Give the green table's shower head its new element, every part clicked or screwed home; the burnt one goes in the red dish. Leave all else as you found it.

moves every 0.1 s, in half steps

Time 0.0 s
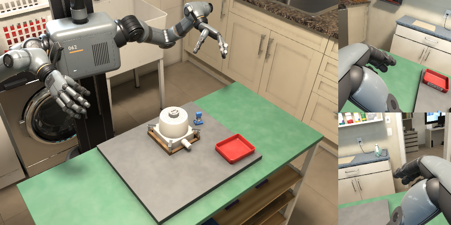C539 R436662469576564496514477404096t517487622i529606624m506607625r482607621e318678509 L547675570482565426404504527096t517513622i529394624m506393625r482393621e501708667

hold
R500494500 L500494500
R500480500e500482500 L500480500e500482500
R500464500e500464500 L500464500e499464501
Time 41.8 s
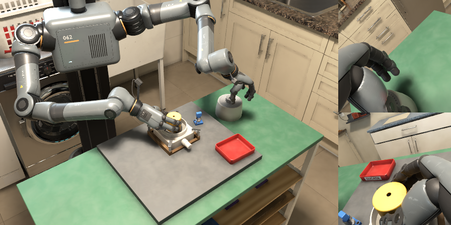C539 R507708498570557542551500414048t517517624i527581625m506581624r487540559e373696504 L576702524500600500410499456055t516489623i527418625m506417624r487460567e536636602

hold
hold
Ri497469492r500501499
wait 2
R498496499
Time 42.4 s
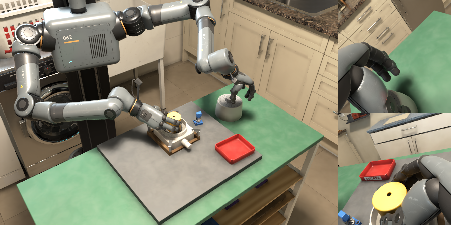C539 R507708498570557542551500414048t517517623i527581625m506581624r487542557e373696504 L576702524500600499410499456055t516489623i527418625m506417624r487460567e536638602

R498492499
R498488499
R499482502
R499478502
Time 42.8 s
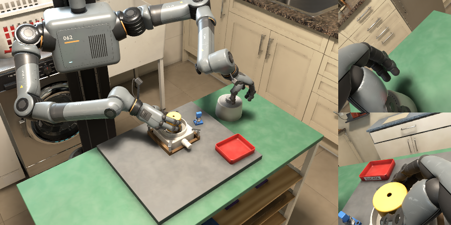C539 R507708498570558542551501414048t516517623i527581625m506582624r487542557e373696504 L576703524500600499410499457055t516489623i527418625m506417624r487460567e536638602

R497482500
R499488502
R500488500
R500492500
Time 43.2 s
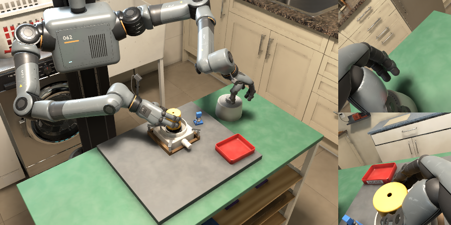C539 R506703498570557542551500414048t515517623i527581625m506582624r487542557e373695503 L576702524500600499410499457055t516489623i527418625m506417624r487460567e536638602

hold
Rt510555473r500501500
hold
R500498500 L497498500
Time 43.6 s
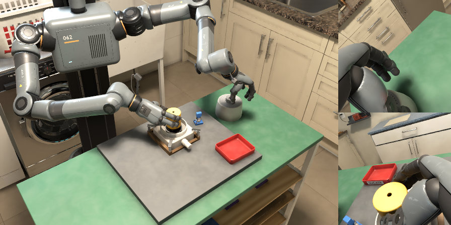C539 R506703498571557542551500414048t516517623i527581625m506582624r486543557e373694503 L576702524500600499410499456055t516489623i527418625m506417624r487460567e536638602

R500486500e504500501 L484492498500508500500
R498468499e504494498 L467484494500516500500
R489442494500502500500e499482489 L438470489500534500500
R475428483500504500500e489474481 L414456486501550498500
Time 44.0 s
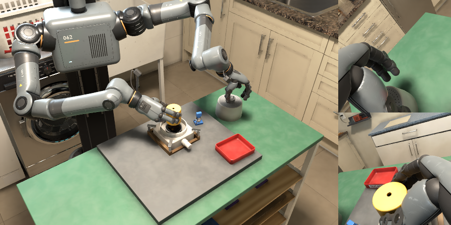C539 R506696497571557541550500414048t517517623i527581625m506581624r486543557e373693502 L569699522499600500405499469055t516489623i527418625m506417624r487460567e536636605

R449446465500506500500e462482483 L398446483498566499500
R427474444500510500500e436494490 L396446483496578499500
R414496434500512500500e424504499 L398450483486582502500
R414504434500512500500e422506505 L403454484475582508500
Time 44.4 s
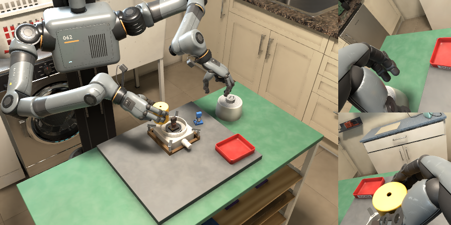C539 R492689486573557536544500410048t517517623i527581625m506581624r486543557e362691500 L547688519499600495403500522055t516489623i527418625m506417624r487460567e532631618

R421508439500510500500 L406458486463580517500
R433506446500508500500 L410464487457574525500
R456504465 L428476488467552522500
R478502480500502500500 L447490486479534519500
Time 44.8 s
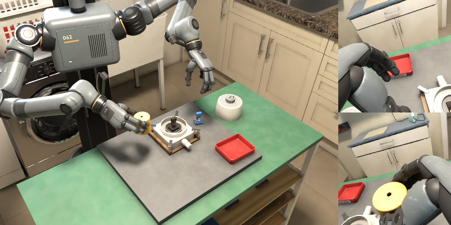C539 R478690476575557532539500408048t517517623i527581625m506581624r486543557e349691501 L528681515478595475426501567055t516489623i527418625m506417624r487460567e524628635

R490502487500502500500 L458500485486526517500
R490500490 L463502486488524516500e489480501
L467510489488518511500e489472494
L476518491494512508500e499482489
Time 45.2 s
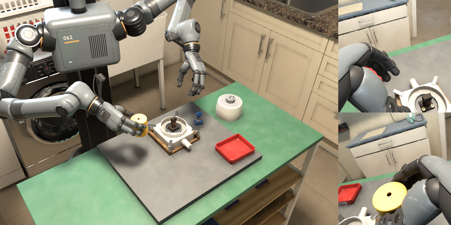C539 R476690473576557531538500408048t517517623i527581625m506581624r486543557e347690501 L519681512464589472438500579055t516489623i527418625m506417624r487460567e522625636

L486514492e503494490
hold
hold
hold
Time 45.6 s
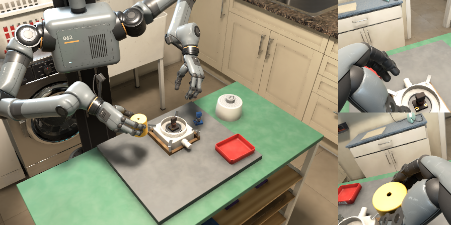C539 R476690473576557531538500408048t517517623i527581625m506581624r486543557e347691501 L517683511462588472441500580055t516489623i527418625m506417624r487460567e522624634

hold
hold
L495512493t500494500i500505500m500505500
L490526487
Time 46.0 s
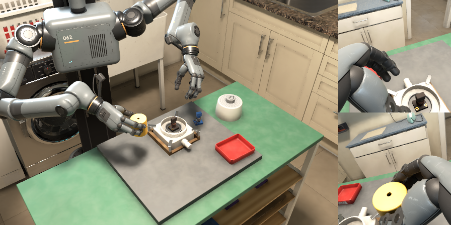C539 R475690474576557531538500408048t517517623i527581625m506581624r486543557e347691501 L517684511462588472440500580053t516488623i527419625m506418624r487460567e523624634

L485542478i500505500
L481552472t500496500i500505500m500505500
L480556471t500497500i500505500m500505500
L480550474t500497500i500505500
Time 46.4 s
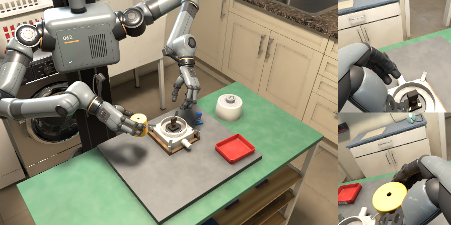C539 R476690473576557531538500408048t517517623i527581625m506581624r486543557e347691501 L513694505462588472441499580040t516482623i526425625m506425624r487460567e528629626

L481544479t500497500i500505500m500505500
L483540486t500497500i500505500m500504500
L485534490t500497500i500505500m500504500
L489526491t500497500i500505500m500504500
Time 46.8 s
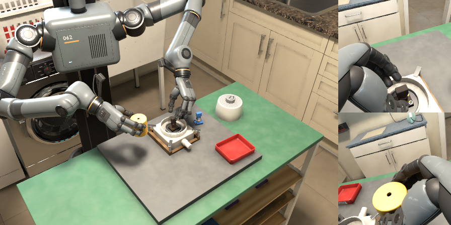C539 R476690473576557531538500408048t517517623i527581625m506581624r486543557e347691501 L509703502462588472440500580032t517479623i526431625m506430624r487460567e532634620

L492520494t500496500i500505500m500504500
L494512495i499505500m500504500
L497506498t500496500i499505500m500504500
Lt500496500i500501500m500504500
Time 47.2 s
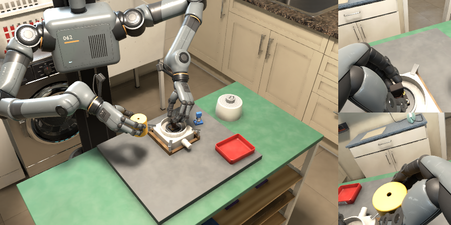C539 R476690473576557531538500408048t517517623i527581625m506581624r486543557e347691501 L508706501462588472440500580023t517475623i525436625m506435624r487460567e534636618

L499500502t500496500m500504500
Lt500496500m500505500
Lt500496500m500499500
Lt500496501m500499500
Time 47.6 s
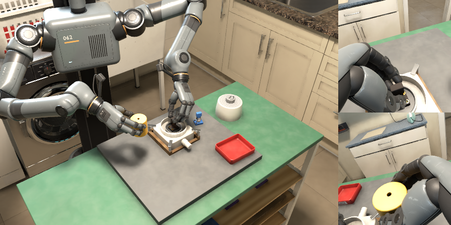C539 R476690473576557531538500408048t517517623i527581625m506581624r486543557e347691501 L508706501462588472440500580018t517470623i525436625m506437625r487460567e534636618

Lt500496500
Lt500496500
Lt500494500
Lt500495500
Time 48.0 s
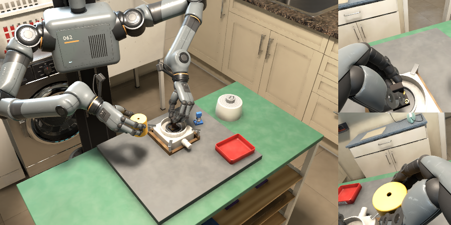C539 R476690473576557531538500408048t517517623i527581625m506581624r486543557e347691501 L508706501462588472440500580014t517466624i525435625m506435625r487460567e534636618

Lt500495500
Lt500495500
Lt500495500
L500496500t501490496i499507498m500506498
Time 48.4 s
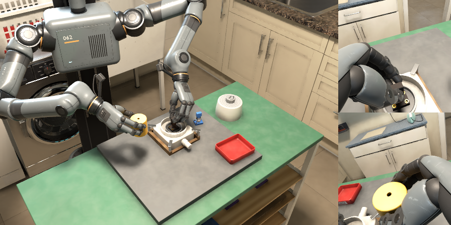C539 R476690474576557531538500408048t517517623i527581625m506581624r486543557e347691501 L508706501462588472440500580010t517461624i525435625m506435625r487460567e534636618

L500492500t504470484i499518493m500517492r500500497
L500488500t508455468i498528488m500526486
L500482500t510451463i498529486m500527484r500500497
L500478500r500500497
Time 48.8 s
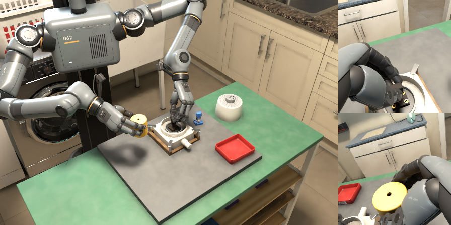C539 R476691473576557531538500408048t517517623i527581625m506581624r486543557e347691501 L508705500462588472440499580005t515459623i525438624m506437624r487460564e533635618

L498478503r500500497
L498484503t514454465m500529483r500500497
L500488500r500500497
L503494500
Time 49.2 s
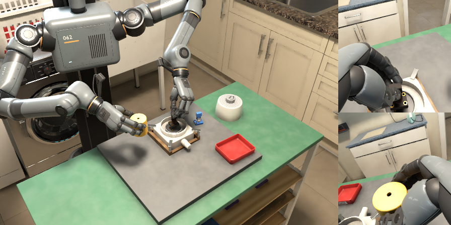C539 R476690474576557531538500408048t517517623i527581625m506581624r486543557e347691501 L508701501462588472440500580005t513457622i525438624m506435625r487460560e533634619

Li498529486r500499497
hold
hold
L503484500t514454465r500499499
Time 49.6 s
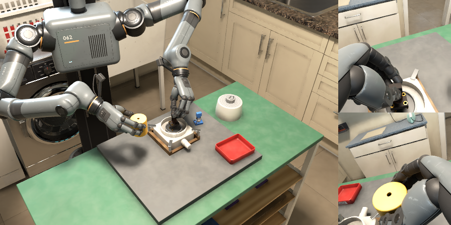C539 R476690474576557531538500408048t517517623i527581625m506581624r486543557e347691501 L508701501462588472440500580005t513458622i525438624m506435625r487459557e533634619

L511468496
L544460484498498499500
L579464471498494499500
L604478463500492500500
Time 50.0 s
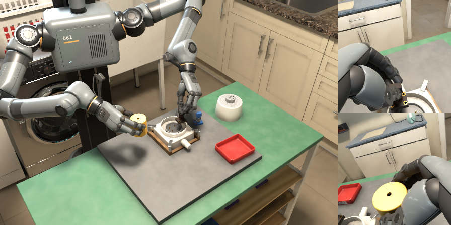C539 R475690474576557531538500408048t517517623i527581625m506581624r486543557e347691501 L517693498463588471439500579005t514458622i525438624m506435625r487458557e532633620

L615496458500490500500
L615508459500488500500
L614516460498488499500
L614522460498488499500t515454465r500499499e514524450
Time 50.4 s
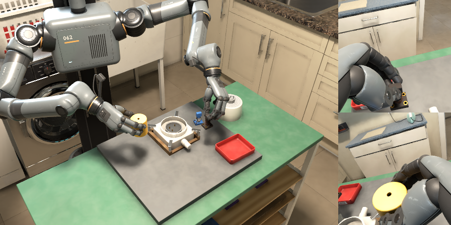C539 R476690473576557531538500408048t517517623i527581625m506581624r486543557e347691501 L542694488465588468433500574005t514458622i525438624m506435625r487458557e535637612

L611532463498488499500
L599544466500490497500
L582554471501492498500
L551548481
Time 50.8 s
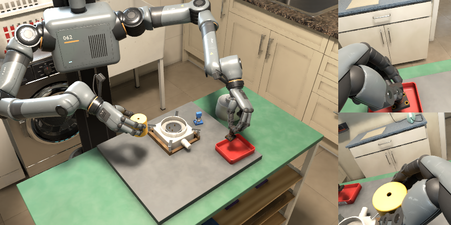C539 R476690473576557531538500408048t517517623i527581625m506581624r486543557e347690501 L563703481467588466428500570005t516458622i525437625m506437624r486457556e538644601

L521538493
L504522501
hold
hold
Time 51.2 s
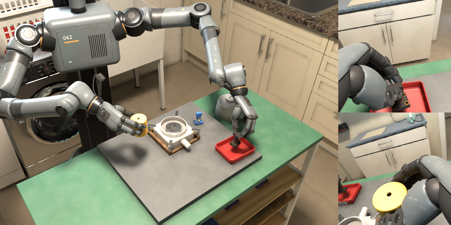C539 R476690474576557531538500408048t517517623i527581625m506581624r486543557e347690501 L565708480467588466428500569005t517458622i525437625m506437624r486457556e538646599

hold
L502506501498498499500
L502512501
L500520500
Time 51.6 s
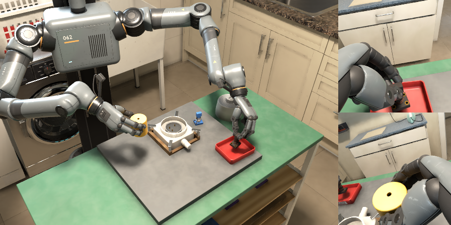C539 R476690473576557531538500408048t517517623i527581625m506581624r486543557e347690501 L566710480468588465427501569005t517458622i525437625m506437624r486457556e538647599

L500524500
L500524500500500497500
L500520500
L500514500
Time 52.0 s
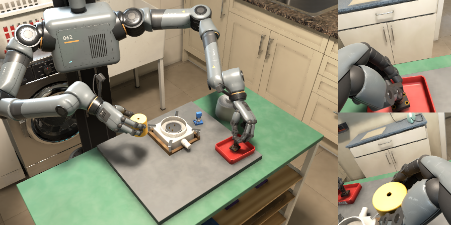C539 R476690473576557531538500408048t517517623i527581625m506581624r486543557e347690501 L566715480469588465427502569005t517458622i525437625m506437624r486457556e538649598

L500508500
L500504500i498531485
hold
hold
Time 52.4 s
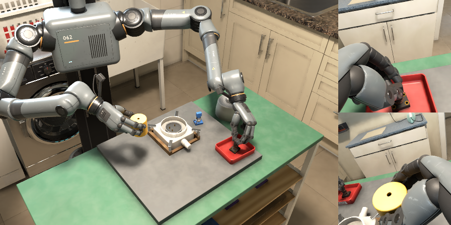C539 R476690473576557531538500408048t517517623i527581625m506581624r486543557e347690501 L566716480469588465427502569005t517458622i525437625m506437624r486457556e538649598

hold
Lt506473487i499517494m500515493
Lt499500500i500501500m500501500
L500496500t500501500i500499500m500499500
Lt500501500i500498500m500498500
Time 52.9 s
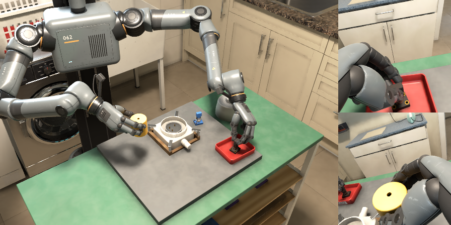C539 R476690473576557531538500408048t517517623i527581625m506581624r486543557e347690501 L566716480469588465427502569009t516461623i525436625m506436625r486457556e538649598

Lt501500499i500498500m500498500
L499498502t500501499i500498499m500498499
L500484503t500513500i501492500m500492500r500502504
L501466508500502500500t500522500i501488500m500487500r500503506
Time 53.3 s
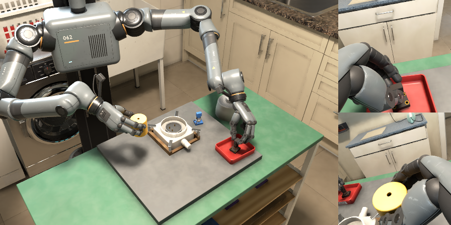C539 R476690473576557531538500408048t517517623i527581625m506581624r486543557e347690501 L566715480469588465427502569015t516464623i525432625m506432624r486457557e538649598

L488444524505508497500t500520501i501488500m500488500r500502507
L471432546510516490500t500512501i501494500m500494500r500501506
L450438565515524484500i500500499m500499500r500500505
L435454579519528479500i500503500m500502500
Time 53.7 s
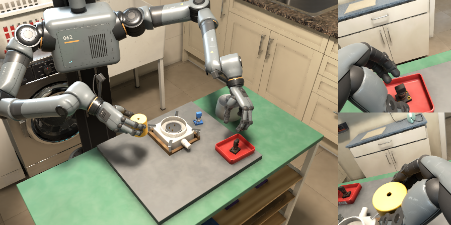C539 R476690473576557531538500408048t517517623i527581625m506581624r486543557e347690501 L561702489472592473435502576045t516483624i526422625m506422625r487460565e537640607

L427470585521534476500i500502500
L424480585521538473500m500502500
L420492585518536474500
L421504583516532474500
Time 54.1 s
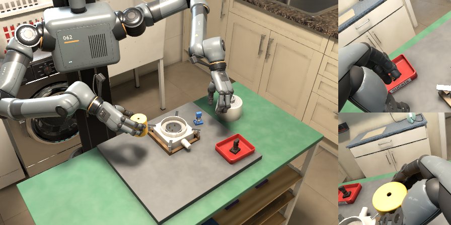C539 R476690473576557531538500408048t517517623i527581625m506581624r486543557e347690501 L545697508487599492456502590043t516483624i526424625m506424625r487460566e531631622

L429522576512528479500
L442536564508522483500e473482540
L463542540506514489500
L486534514
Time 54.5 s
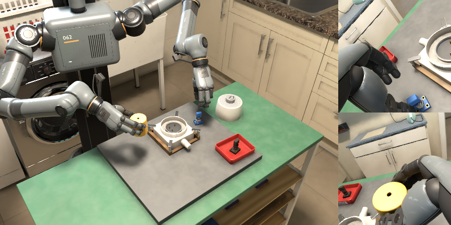C539 R475690474576557531538500408048t517517623i527581625m506581624r486543557e347690501 L533703521500600499472501596043t516483624i526424625m506424625r487460566e525626631

L498524503503502500500
hold
hold
hold
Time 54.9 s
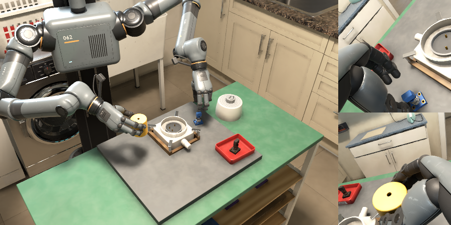C539 R476690473576557531538500408048t517517623i527581625m506581624r486543557e347690501 L533706522500600500472500596043t516483624i526424625m506424625r487460566e526626630

L500498500
L501500498t501496500i500503500m500503500
L501508498t501494500i500505500m500505500
L500516500m500505500
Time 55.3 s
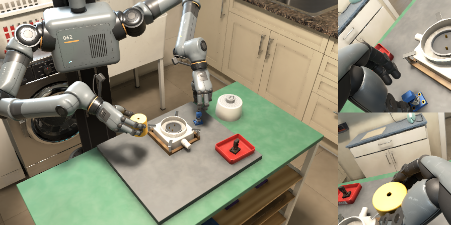C539 R476690473576557531538500408048t517517623i527581625m506581624r486543557e347690501 L533707521500600500472500596038t517480624i526426625m506426625r487460566e526627630

L502526501t500495500i500505500m500505500
L503532500t500495500i500505500m500505500
L503532500t500495500i500505500m500505500
L500528500t500494500i500505500m500505500
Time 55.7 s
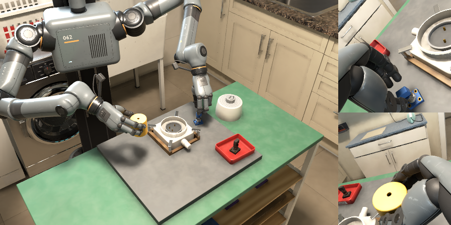C539 R476690473576557531538500408048t517517623i527581625m506581624r486543557e347690501 L534713521500600500472500596026t517475624i525432625m506433625r487460566e528628628

L500524500t500495500i500505500m500505500
L500518500t500494500i500505500m500505500
L500514500t500494500i499505500m500505500
L500510500t500494500i499505500m500505500
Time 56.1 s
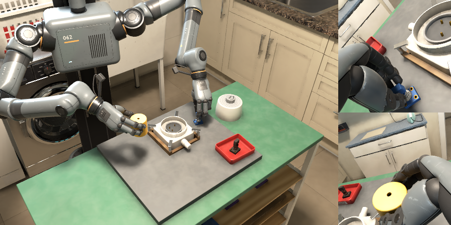C539 R476690473576557531538500408048t517517623i527581625m506581624r486543557e347690501 L534717521500600500472500596013t517468624i525438625m506438625r487460566e529630627

Lt500494500i499505500m500505500
Lt500499500i499506500m500506500
Lt501483494i499508497m500507497r500500499
Lt504467484i499515493m500514492r500500497
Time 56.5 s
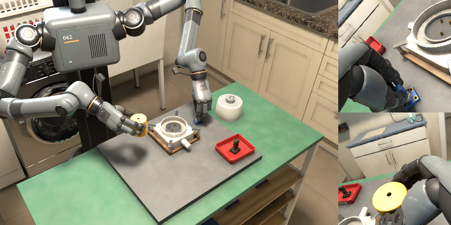C539 R475690473576557531538500408048t517517623i527581625m506581624r486543557e347690501 L534717521500600500472500596008t517467625i524442625m506442625r487460566e529630626

Lt507455474i498520490m500518488
Lt507458475i498521490m500519488r500500497
L500498500t507459476i498523489m500521488r500500497
L499484502
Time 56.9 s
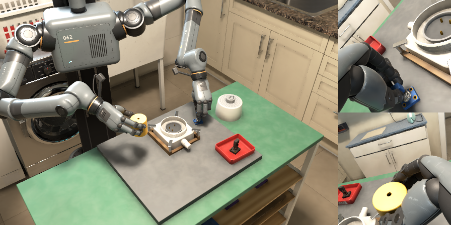C539 R476690473576557531538500408048t517517623i527581625m506581624r486543557e347690501 L534718521500600500472500596005t517463623i525441625m506441625r487460562e529630626

L496466499500498500500r500500497
L487440490500492500500
L475420480500486500500r500499497
L456418465499480502500
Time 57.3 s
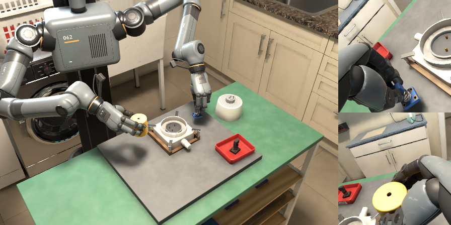C539 R476690474576557531538500408048t517517623i527581625m506581624r486543557e347690501 L531706519500600500467500594005t517463623i525441625m506441625r487459559e527627628

R498500499 L439432451499476502500
L428448440499476502500r500499498
L424466435500476500500
L429494438500478500500
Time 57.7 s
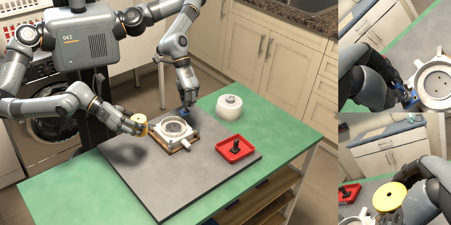C539 R475690473576557531538500408048t517517623i527581625m506581624r486543557e347690501 L517694507499600499451500587005t517463623i525441625m506441625r487458557e533633616

L439518449499484502500
L462528470499492502500e510524442
L487528490e505514478
L499516502e501506496
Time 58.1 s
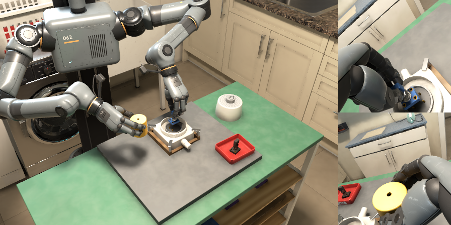C539 R475690473576557531538500408048t517517623i527581625m506581624r486543557e347690501 L508699500498600499444500583005t517463623i525441625m506441625r487458556e537640603

L502508504500500500500
hold
hold
L497502500498500499500
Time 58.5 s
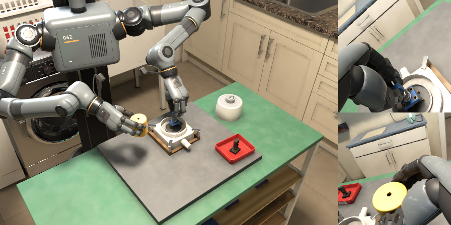C539 R475690473576557531538500408048t517517623i527581625m506581624r486543557e347690501 L508700500498600499444500583005t517463623i525441625m506441625r487458556e537640603

L496504499497500498500
L496508499495500496500
L496510499494500498500
L496510499496500499500
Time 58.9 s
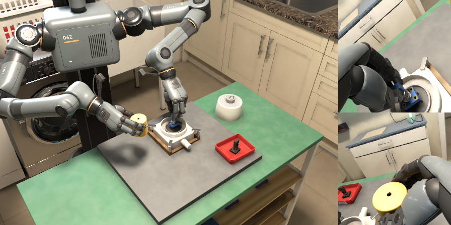C539 R475690473576557531538500408048t517517623i527581625m506581624r486543557e347690501 L508702500500600495444504583005t517463623i525441625m506441625r487458556e537641603

L498508499
hold
hold
L500500500
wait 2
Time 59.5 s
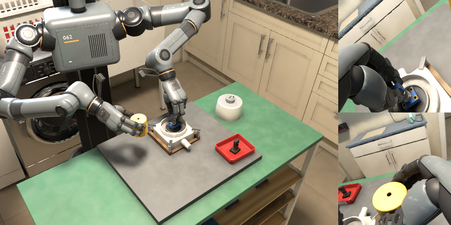C539 R475690473576557531538500408048t517517623i527581625m506581624r486543557e347690501 L507703500501600495444505583005t517463623i525441625m506441625r487458556e537642603

L500502500
L499506502
L499510502
L497512500
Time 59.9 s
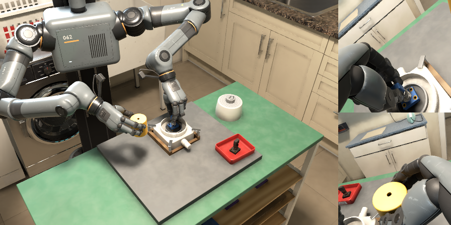C539 R475690473576557531538500408048t517517623i527581625m506581624r486543557e347690501 L507704500501600495444505583005t517463623i525441625m506441625r487458556e537642602

L500512500
L500510500t508460477i498524489m500522487r500499500
L500508500
L500504500
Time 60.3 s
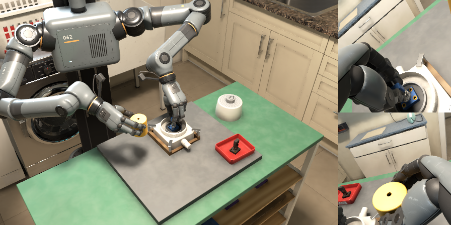C539 R476690473576557531538500408048t517517623i527581625m506581624r486543557e347690501 L508706500501600495444505583005t517463623i525441625m506442624r486457556e537643602

L499502502
hold
hold
hold
